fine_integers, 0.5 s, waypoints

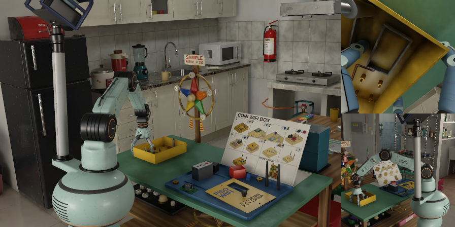R 514 338 21, 0 0 -100, 2 100 0, 113, tips 0 -65 147, 56 32 146, -56 32 146. Base. Camera -844 -1268 804, 68 69 -26, 70 -71 -5
51372,33776,2074,-366,-31393,13,11262,0,-6465,14666,5558,3202,14646,-5559,3201,14647,0,0,0

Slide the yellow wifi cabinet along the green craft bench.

51360,33764,2069,-364,-31394,13,9590,0,-5765,14666,4689,2688,14642,-4693,2690,14642,13,9,0
